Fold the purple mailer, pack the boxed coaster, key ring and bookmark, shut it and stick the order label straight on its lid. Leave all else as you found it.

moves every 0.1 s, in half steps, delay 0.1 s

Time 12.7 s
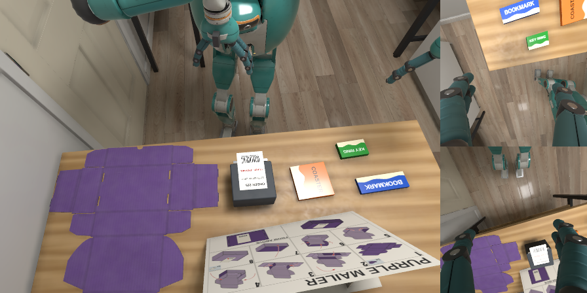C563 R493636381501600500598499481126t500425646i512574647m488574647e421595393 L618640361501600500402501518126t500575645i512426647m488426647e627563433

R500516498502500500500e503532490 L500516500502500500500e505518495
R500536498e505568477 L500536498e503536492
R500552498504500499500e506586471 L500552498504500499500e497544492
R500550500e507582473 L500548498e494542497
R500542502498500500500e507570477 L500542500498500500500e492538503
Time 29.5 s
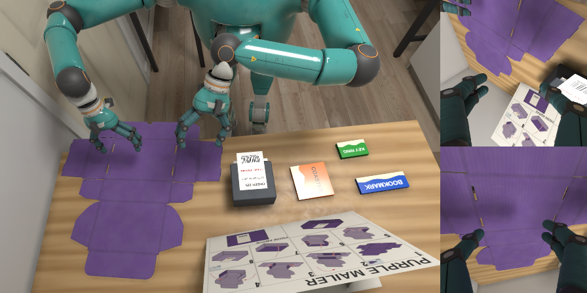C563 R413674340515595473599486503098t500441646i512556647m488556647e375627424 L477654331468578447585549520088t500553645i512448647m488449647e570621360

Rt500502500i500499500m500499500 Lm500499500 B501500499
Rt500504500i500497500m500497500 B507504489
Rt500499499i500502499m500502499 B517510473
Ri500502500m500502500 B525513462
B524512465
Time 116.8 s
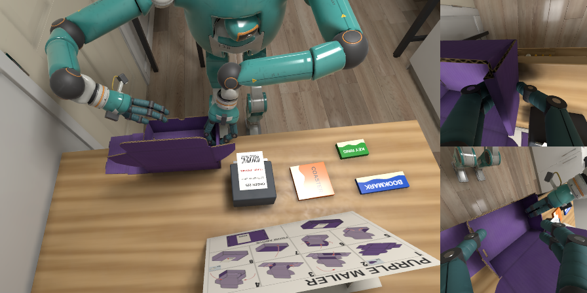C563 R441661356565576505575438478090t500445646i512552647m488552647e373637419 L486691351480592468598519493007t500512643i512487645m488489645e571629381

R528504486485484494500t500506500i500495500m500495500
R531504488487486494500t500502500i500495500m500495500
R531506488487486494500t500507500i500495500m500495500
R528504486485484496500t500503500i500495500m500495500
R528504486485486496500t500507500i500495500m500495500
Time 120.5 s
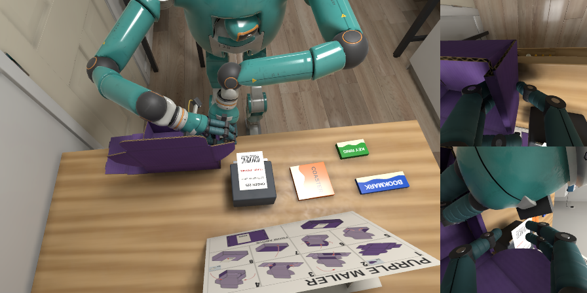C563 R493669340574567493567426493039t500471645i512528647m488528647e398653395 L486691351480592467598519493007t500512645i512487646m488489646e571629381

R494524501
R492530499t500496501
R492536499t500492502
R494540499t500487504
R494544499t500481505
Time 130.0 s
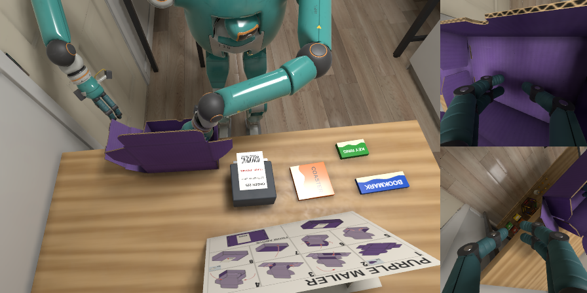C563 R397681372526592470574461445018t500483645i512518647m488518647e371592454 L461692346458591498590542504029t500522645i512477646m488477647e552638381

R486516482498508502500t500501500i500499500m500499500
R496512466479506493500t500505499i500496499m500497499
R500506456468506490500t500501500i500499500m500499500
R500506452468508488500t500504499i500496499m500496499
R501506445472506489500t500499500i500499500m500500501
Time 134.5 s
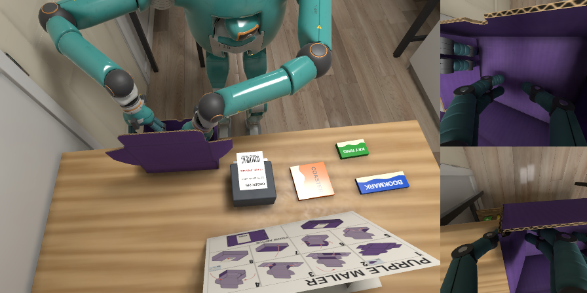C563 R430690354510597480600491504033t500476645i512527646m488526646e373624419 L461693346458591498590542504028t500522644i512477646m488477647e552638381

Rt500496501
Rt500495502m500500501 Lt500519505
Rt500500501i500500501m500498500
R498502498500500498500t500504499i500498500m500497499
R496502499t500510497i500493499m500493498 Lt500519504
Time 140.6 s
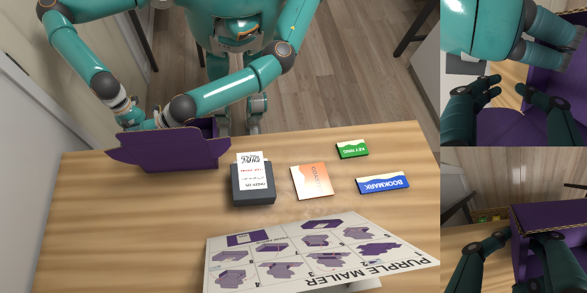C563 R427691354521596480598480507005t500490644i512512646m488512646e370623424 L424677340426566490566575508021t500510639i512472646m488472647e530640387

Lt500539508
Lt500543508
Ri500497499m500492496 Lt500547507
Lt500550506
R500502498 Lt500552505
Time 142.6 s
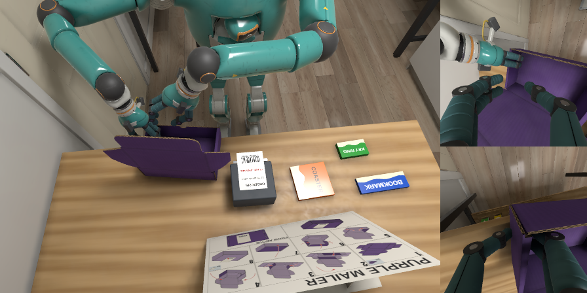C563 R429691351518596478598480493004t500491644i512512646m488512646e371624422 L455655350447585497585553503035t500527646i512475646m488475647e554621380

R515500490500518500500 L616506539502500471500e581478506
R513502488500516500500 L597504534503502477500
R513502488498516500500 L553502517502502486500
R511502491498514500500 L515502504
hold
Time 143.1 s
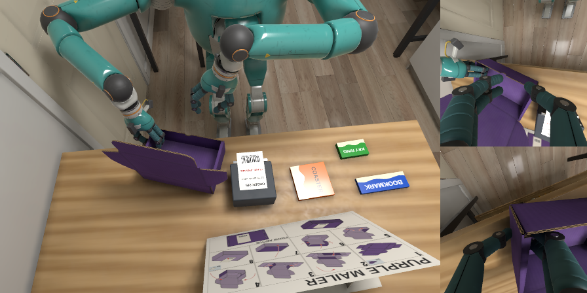C563 R433691349514596475595480477004t500491644i512512646m488512646e373626417 L482656359465594498594535503035t500527646i512475646m488475647e572617381

hold
hold
R500500500t500512494i500490496m500485493 L511506493501498496500t500502500i500497500m500497500
R500500500502500498500t500508496i500493498m500489495 L522512485501496492500t500504500i500496500m500496500
Rt500503499i500498500m500496499 L526514481501496490500t500505500i500495500m500495500
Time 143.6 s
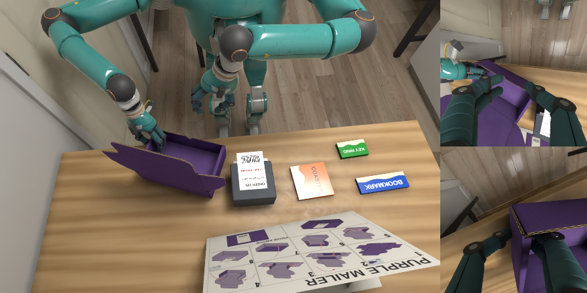C563 R433691348513596474595480475004t500491644i512512646m488512646e374626417 L483657358467594499594533504035t500527646i512474646m488475647e571617381

Rt500499500i500501500m500501500 L526514481501498490500
Rt500498500i500502500m500502500 L528514482500498488500t500505500i500495500m500495500
Rt500501500i500500499m500500499 L528514482500496488500
R500500500t500499500i500501500m500501500 L526514481501496490500t500505500i500494500m500494500
Rt500497500i500503500m500503500 L526514481501496490500i500496500m500496500
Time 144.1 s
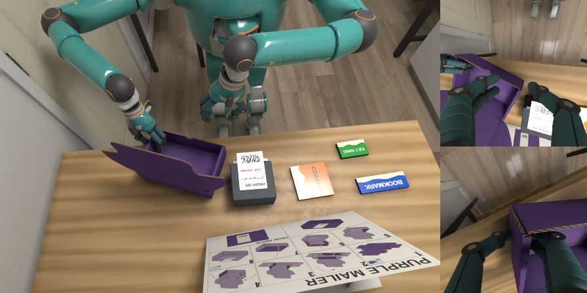C563 R433691348514596475594480474008t500489644i512514646m488514646e374626417 L490660353477597499597523507048t500533646i512468646m488468647e572617381

Rt500487500i500511500m500511500 L526514483502496488500t500506500i500494500m500494500
R500496502t500486501i500510500m500510500 L524512483501498490500
R499478506t500491501i500506500m500506500 L515508490499500494500
R497462510
R499472506e495480509 L500500500
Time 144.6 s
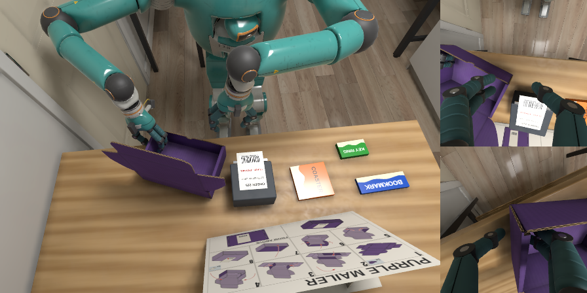C563 R433689349514596475594479474030t500476645i512523646m488523646e373625417 L497664349485599499598515510061t500540646i512462646m488462647e572617381

R500490502 Le498494500
hold
hold
hold
hold
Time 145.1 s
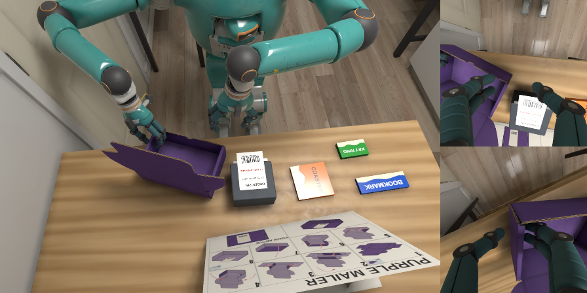C563 R433685350514596475594479474030t500476645i512523646m488523646e373622418 L497664349486599499599514509062t500540646i512461646m488461647e572616381

hold
R498498498
hold
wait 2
R500494500 L500494500e496506499
R502476500498500500500e499504504 L500478500e492512499
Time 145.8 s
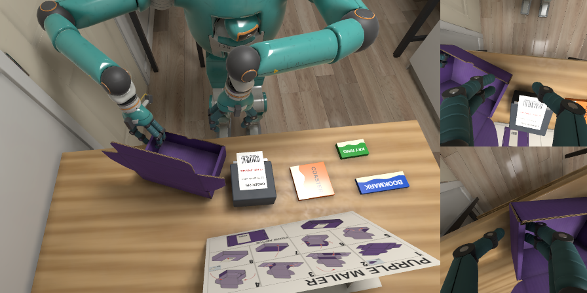C563 R433685349514596475594479474030t500476645i512523646m488523646e373622418 L497663349486599499599514509062t500540646i512461646m488461647e572616381

R502456498e499502506 L500458500498500500500e488504504
R500446498498500498500e501490506 L500444500e485488510
R500440500e505480507 L500440500498498498500e481478512
R500450502e507480505 L500450502e482478514
R500460500e509484505 L500460500500500500500e484478516
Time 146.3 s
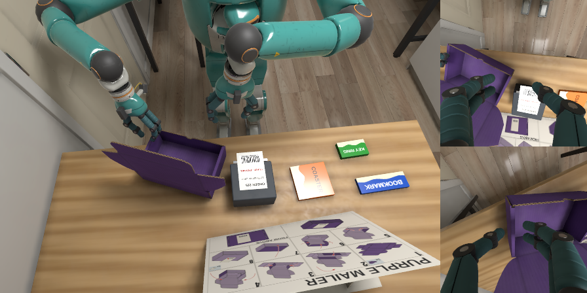C563 R433671349515595473594478475030t500476645i512523646m488523646e373620420 L497650349486599497599514510062t500540646i512461646m488461647e569614383

R500472500e511490505 L500472498e484484520
R500492500502500502500e515498506 L500492498502500500500e483494522
R500508502504500501500e510510501 L500510500504500499500e486510514
R500512502
hold
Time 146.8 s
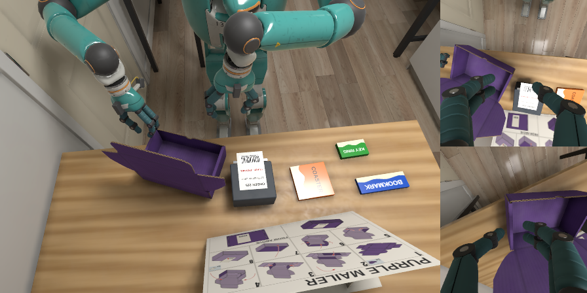C563 R433666349514596474594479475030t500476645i512523646m488523646e376618421 L497645349486599499599514510062t500540646i512461646m488461647e564611388

hold
hold
B501501497
B506502486
B513503469
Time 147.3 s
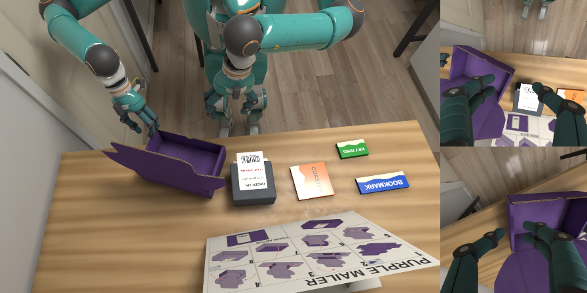C563 R432667350514596475594479474030t500476645i512523646m488523646e376619421 L496646349486599499599514509062t500540646i512461646m488461647e564612387

B519505453
B524506442
B527506436
B526506437
B523506443
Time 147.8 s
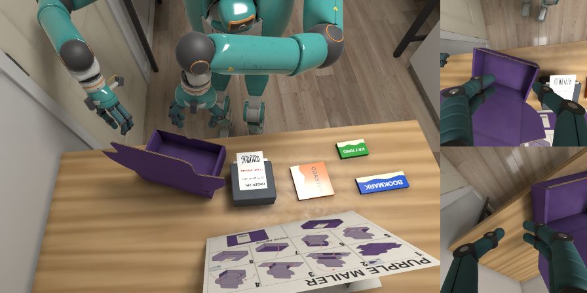C563 R410667354509596472587479456030t500476645i512523646m488523646e370619434 L472646341486599502598514489062t500540646i512461646m488461647e549612367

B518505456
B512503472
B504501489
hold
hold
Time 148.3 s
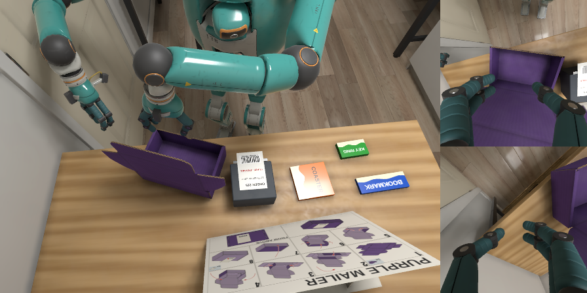C563 R397667358505596472581479446030t500476645i512523646m488523646e366619445 L457646338487599504597514478062t500540646i512461646m488461647e534612353

hold
hold
hold
L500500500
hold
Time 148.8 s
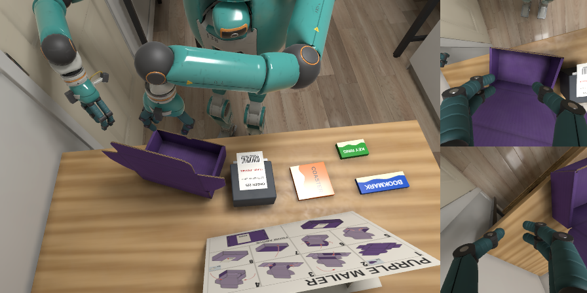C563 R397667359505596472582479446030t500476645i512523646m488523646e366619444 L458646338486599504597514478062t500540646i512461646m488461647e534612353

hold
L508502497i500499500m500499500
L542510484502496500500t500503500i500497500m500497500e547496488
L579520472504492499500t500504500i500496500m500496500e583502483
L595524468504490499500t500505500i500495500m500495500e591514486
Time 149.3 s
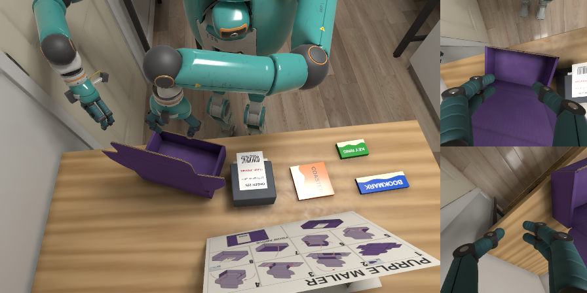C563 R397667359505596472581479446030t500476645i512523646m488523646e366619444 L464648336487599504597514480064t500541646i512460646m488460647e538612352

L591526470504490499500
L583526471504490499500t500505500i500495500m500495500
L577522472502492500500
L571522475502492500500t500506500i500494500m500494500
L570520477504490498500t500504500i500496500m500496500
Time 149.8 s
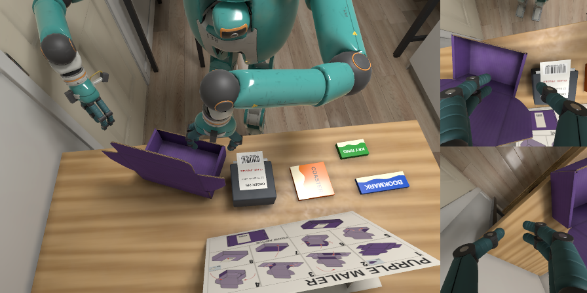C563 R397667359505596472582479446030t500476645i512523646m488523646e366619444 L488654328486599506598515489077t500548646i512454646m488454647e561617351

L570518479502490498500t500506500i500494500m500494500
L570516481502492498500t500503500i500497500m500497500
L576516480501492496500t500506500i500494500m500494500
L582516481501492496500t500502500i500497500m500497500
L590514482499492496500t500506500i500493500m500493500
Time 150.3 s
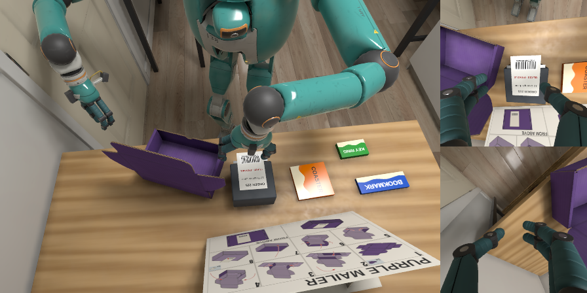C563 R397667359505596472582479446030t500476645i512523646m488523646e366619445 L508659323488599506599512498090t500554646i512447647m488447647e577620353

L595514484499492496500t500502500i500498500m500498500e572492525
L599516483499492496500t500507500i500493500m500493500e570488529
L599520483499494496500t500503500i500498500m500498500
L595524484499494494500t500507500i500493500m500493500
L587530487497492494500t500502500i500498500m500498500
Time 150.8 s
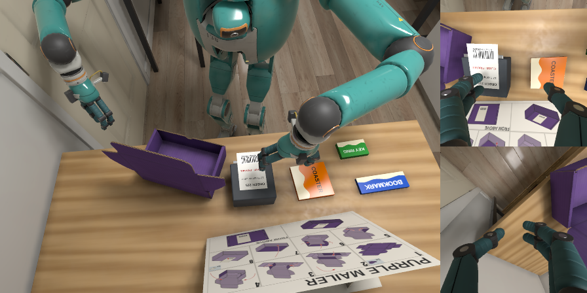C563 R397667359505596472582479446030t500476645i512523646m488523646e366619445 L535664318491599505599509505103t500560646i512441647m488441647e596618361

L575536488497494494500t500507500i500493500m500493500
L561542490497494492500t500502500i500497500m500497500
L545548492497494492500t500507500i500493500m500493500
L532552496497494492500t500502500i500497500m500497500
L520556497495494495500t500506500i500493500m500493500
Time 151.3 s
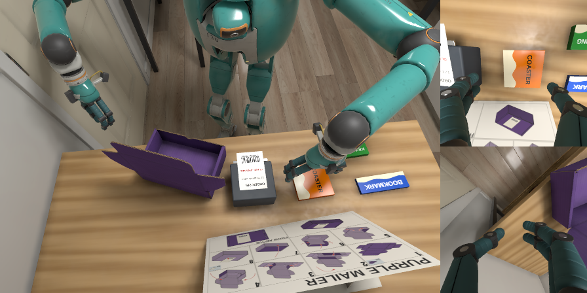C563 R397667359505596472582479446030t500476645i512523646m488523646e366619445 L552675316497600502599503511118t500568646i512433647m488433647e606619368

L512556498495494495500t500505500
L506536499
L502512500500498498500
hold
hold
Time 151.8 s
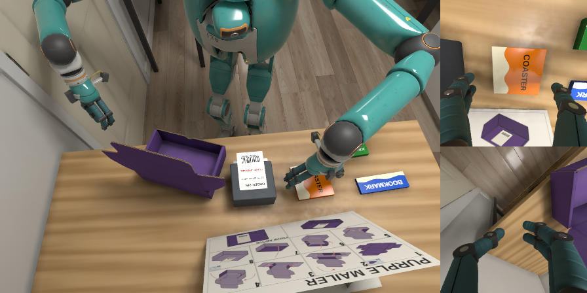C563 R397667359505596472582479446030t500476645i512523646m488523646e366619445 L554685316500600500599500514126t500574646i512427647m488427647e607623369

L503516510
L507532519t500497500i500503500m500503500
L508534515t500498501i500502501m500501501
L505530507t500494502i500505501m500504501
L500530502t500497500i500501500m500502500
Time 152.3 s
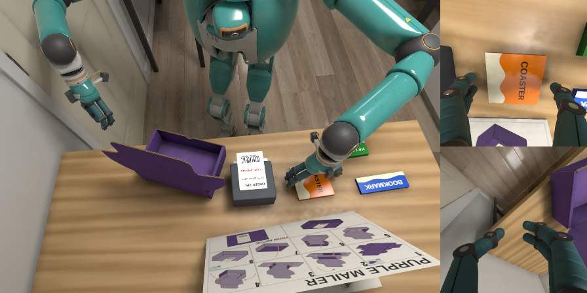C563 R398667359505596472582479446030t500476645i512523646m488523646e366619444 L556690319500600500599500514126t500572646i512429647m488429647e608625371

L500528500t500498500i500502500m500502500
L500516500t500496501i500503501m500503501
L500506500t500501499i500499499m500498499
Lt500498500i500501500m500501500
Lt500496500i500502500m500502500
Lt500492502i500506502m500506502
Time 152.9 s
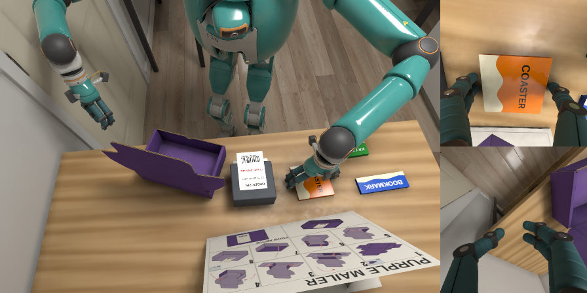C563 R397667359505596472582479446030t500476645i512523646m488523646e366619445 L556695319500600500599500514120t500569647i512432648m488431648e608627371

Lt500492502i500506501m500506501
Lt500492502i500505501m500505501
Lt500494501
Lt500494501i500502500m500502500
Li500503500m500503500
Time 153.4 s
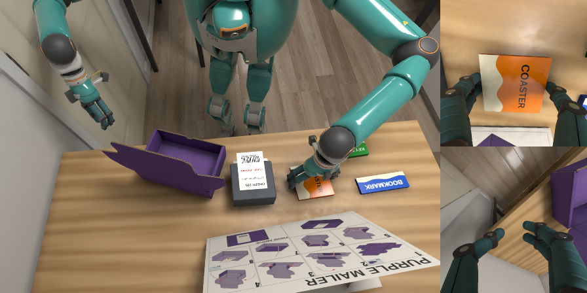C563 R397667359505596472582479446030t500476645i512523646m488523646e366619445 L556695319501600500599499514108t500563648i512438649m488437649e608627371

Lt500494500i500503500
Lt500494500i500503500m500503500
Lt500494500i500503500m500503500
Lt500494500i500504500m500504500
Lt500494500
Lt500493500i500505500m500504500
L500500500m500505500
L500488500i500506500
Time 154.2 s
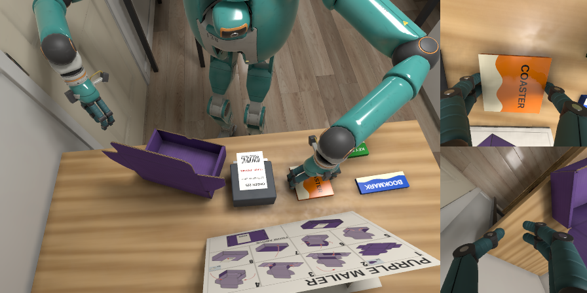C563 R397667359505596472582479446030t500476645i512523646m488523646e366619444 L556695319500600500599500514102t500559647i512441648m488440648e608627371

L500476500t500493500m500506500
L500476500i500507500
L500484500t500495500i500505500m500504500
L500488500t500498500i500501500m500501500
L500488500t500499500i500500501m500500501
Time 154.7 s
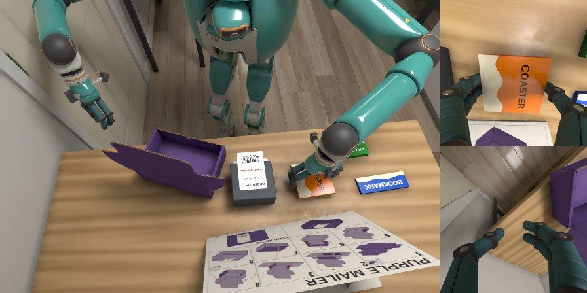C563 R397667359505596472582479446030t500476645i512523646m488523646e366619445 L556691319500600500599500514100t500559646i512442647m488442648e609626371

L500488500t500501501i500498501m500498501
L500488500t500499501i500501501m500501501
L500488500t500500501i500500501m500499500
L500490500t500506500i500495500m500495500e502488498
L500490500t500509500i500491499m500490499
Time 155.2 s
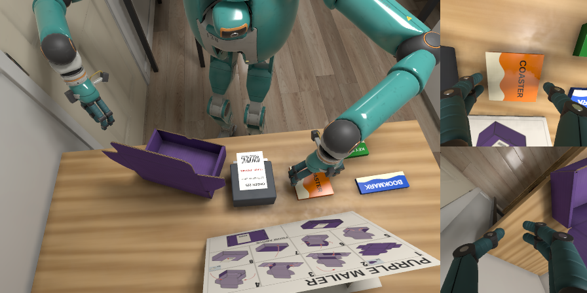C563 R397667359505596472582479446030t500476645i512523646m488523646e366619445 L556688319500600500599500514102t500560647i512440648m488440648e609624371

L500490500t500507499i500495499m500495499
L500488500t500507500i500492499m500492499
L500490500t500506499i500494499
L500494500m500495499
hold
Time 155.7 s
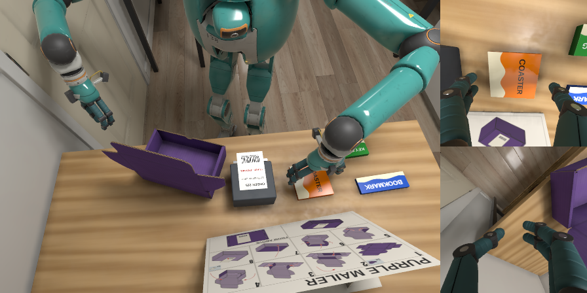C563 R398667359505596472582479446030t500476645i512523646m488523646e366619444 L556685319500600500599500514125t500571646i512430647m488429647e609622370

hold
L500524500t500498500
L498548500t500494501i500503501m500503501
L498554502t500496500i500503500m500503500
L500542500498500500500t500498501i500502501m500502501
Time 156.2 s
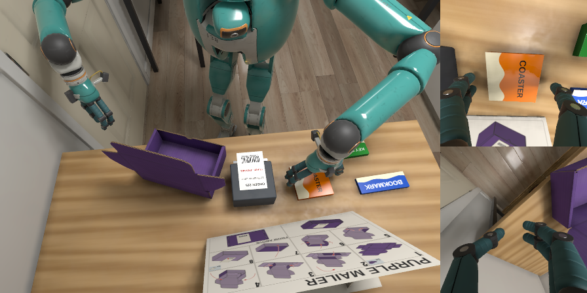C563 R397667359505596472582479446030t500476645i512523646m488523646e366619444 L556690319500600500599500514126t500571646i512428647m488428647e609624371

L502524500t500496501i500504501m500504501
L500508500t500501500i500499500m500499500
Lt500497500i500502500m500503500
Lt500494502i500504501m500504501
Lt500491502i500506501m500506501
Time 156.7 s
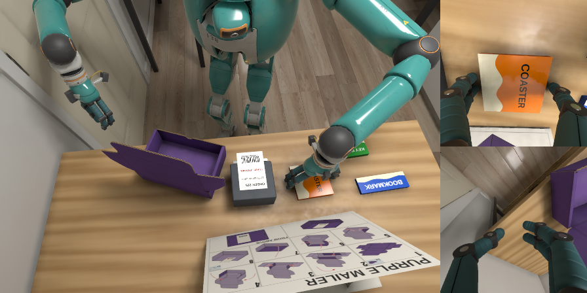C563 R397667359505596472582479446030t500476645i512523646m488523646e366619444 L556695319500600500599500514120t500569646i512432648m488431648e608627371

Li500506501m500506501
hold
Lt500493501i500504500
Lt500493501m500503500
Li500504500
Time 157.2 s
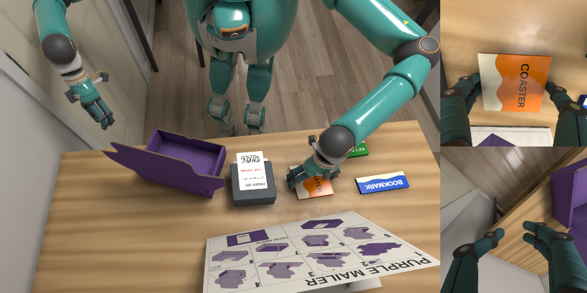C563 R397667359505596472582479446030t500476645i512523646m488523646e366619444 L556695319501600500599499514108t500563647i512438648m488438648e608627371

Lt500493500m500503500
Lt500493500i500504500m500503500
Lt500493500i500504500m500504500
Lt500493500i500505500m500505500
Li500505500
Lt500492500i500506500m500505500
L500498500m500506500
L500474500t500491500i500506500
L496442501500502500500t500491501i500507501
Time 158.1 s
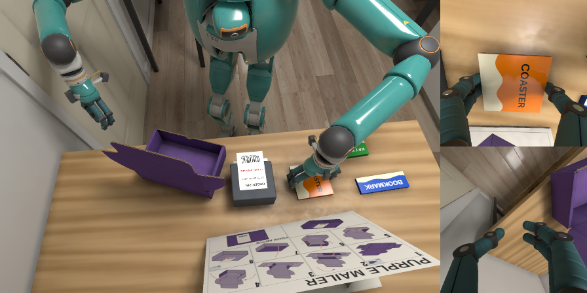C563 R397667359505596472582479446030t500476645i512523646m488523646e366619444 L556695319500600500599500514101t500559646i512441647m488441648e608627371

L482412502500506502500
L467398506501512504500
L437404508499520504500
L409424510499526506500
L389450512501526506500
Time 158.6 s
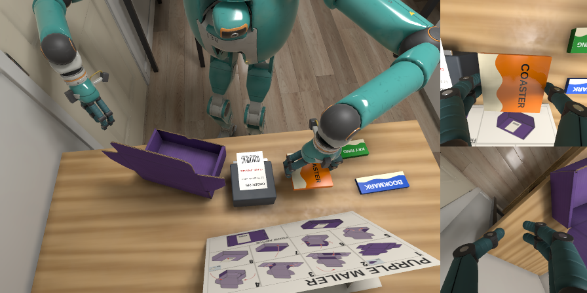C563 R398667359505596472582479446030t500476645i512523646m488523646e366619444 L548673320498600499600502505100t500559646i512441647m488441647e606619368

L381468513501526504500
L377482518498524502500e414504457
L376490524498522502500e411504463
L377494530500520500500e403506468
L377496532500516498500e396504473
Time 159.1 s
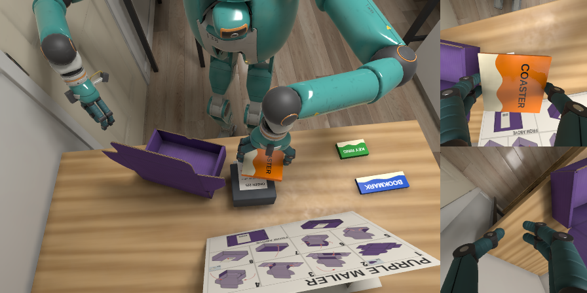C563 R398667359505596472582479446030t500476645i512523646m488523646e366619444 L515665324494600499598505482100t500558646i512441647m488441647e584620356

L377502528499512496500
L376508522499508496500
L375514518500504498500
L377518512500502498500
L376520510499502496500
